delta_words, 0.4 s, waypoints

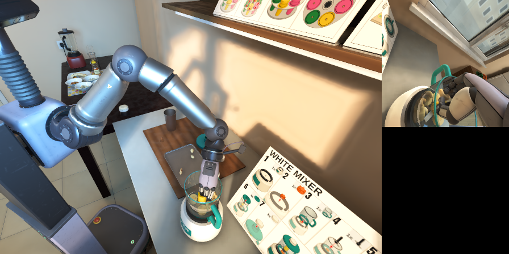R 58 531 334, 0 100 0, -29 0 -96, 2, tips 15 28 91, 15 47 92, 6 37 57, -8 35 50. Base. Camera 726, 0 62 78, 100 1 0

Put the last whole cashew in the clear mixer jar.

R left 1 up 62 away 3 ccw 2 open 11t500492501i499511500m500500501r500500501 B500500500
